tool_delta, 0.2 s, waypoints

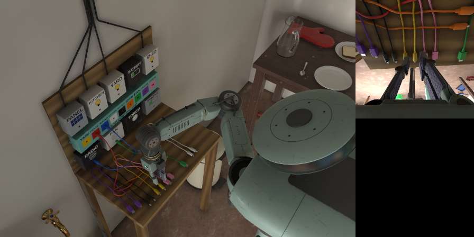R -81 1189 686, 10 99 -9, 67 0 75, 23. Base. Camera 1250, 0 77 64, 100 0 0

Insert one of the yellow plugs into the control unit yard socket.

R500500510500500499500 B500500500
